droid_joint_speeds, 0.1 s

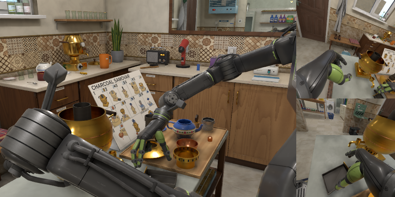R joints 63 38 -90 85 104 -32 -11, 477 -48 838, -27 34 -90, 69 72 6, 96, tips 15 -12 123, 24 105 124, 6 107 126, -10 40 66, -21 39 59. L joints 35 35 3 80 76 -74 21, 590 295 1038, 7 -81 -58, -100 -9 0, 20, tips 15 -22 124, 15 -71 125, 6 -43 74, -10 -40 66, -21 -39 59. Torso joints 461. Base. Camera 250 688 1279, 31 -91 -28, -95 -32 0

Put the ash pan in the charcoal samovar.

[-0.06, -0.24, 0.24, -0.42, 0.33, -0.65, -0.93, 0.00, 0.000, 0.000, 0.000, 0.000, 0.000, 0.000, 0.000, 0.000, 0.000, 0.000, 0.000, 0.000, 0.000, 0.000, 0.000, 0.00, 0.00, 0.00, 0.00, 0.00, 0.00, 0.00, 0.79, 0.000, 0.000, 0.000, 0.000, 0.000, 0.000, 0.000, 0.000, 0.000, 0.000, 0.000, 0.000, 0.000, 0.000, 0.000, 0.000, 0.000, 0.000, 0.00]
